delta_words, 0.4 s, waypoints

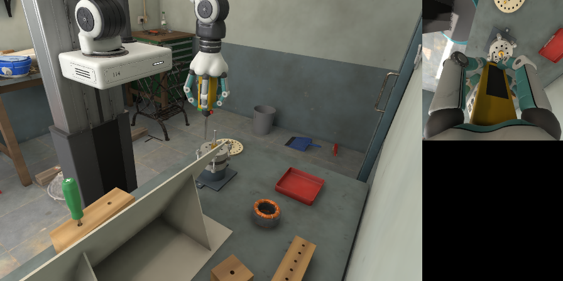R 1 297 747, -1 100 1, 45 2 -89, 40, tips 0 -32 145, 25 -7 145, 14 20 144, -16 22 146, -29 -11 145. Base. Camera 1408, 2 50 87, 100 -4 0

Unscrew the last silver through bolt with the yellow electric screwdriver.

R left 22 down 6 near 30 tipnear 1 tipright 1 close 14t500529484i465511474m480471476r523469473l536514475 B500500500
